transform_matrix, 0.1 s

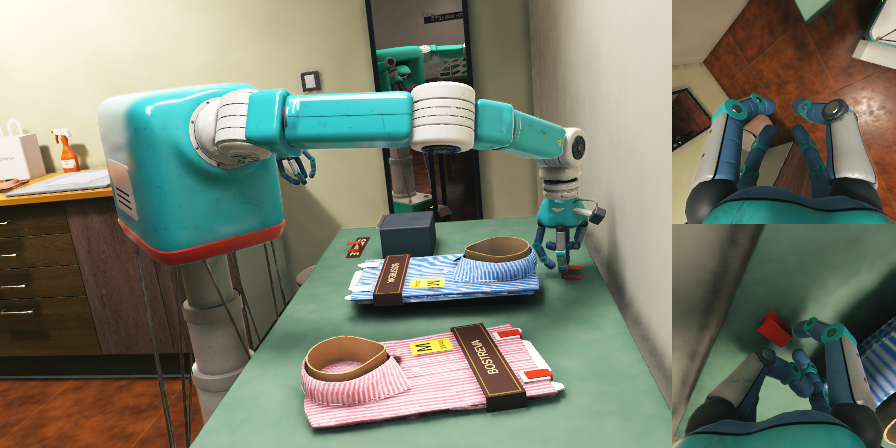R 526 -485 879, -1 -1 -100, -58 81 0, 0, tips 0 23 84, 22 0 123, 0 22 123, -21 0 123. L 384 261 990, 36 -2 -93, -51 -84 -18, 28, tips 0 21 123, 21 0 123, 0 -21 123, -21 0 123. Base. Camera -320 -1225 1302, 45 85 -27, 86 -49 -13
right matrix: -0.811 -0.585 -0.006 0.526 -0.585 0.811 -0.008 -0.485 0.010 -0.003 -1.000 0.879; gripper: 0.000; thumb: 0.000 0.023 0.084; index: 0.022 0.000 0.123; middle: 0.000 0.022 0.123; ring: -0.021 0.000 0.123
left matrix: 0.782 -0.505 0.364 0.384 -0.536 -0.844 -0.020 0.261 0.317 -0.180 -0.931 0.990; gripper: 0.028; thumb: 0.000 0.021 0.123; index: 0.021 0.000 0.123; middle: 0.000 -0.021 0.123; ring: -0.021 0.000 0.123
base: 0.000 0.000 0.000

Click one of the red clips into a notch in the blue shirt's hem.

right matrix: -0.811 -0.585 -0.005 0.526 -0.585 0.811 -0.009 -0.485 0.009 -0.004 -1.000 0.874; thumb: 0.000 0.023 0.085; middle: 0.000 0.021 0.123; ring: -0.021 0.000 0.124
left matrix: 0.782 -0.505 0.364 0.384 -0.536 -0.844 -0.020 0.261 0.317 -0.179 -0.931 0.990; thumb: 0.000 0.020 0.123; middle: 0.000 -0.022 0.123; ring: -0.021 0.000 0.124
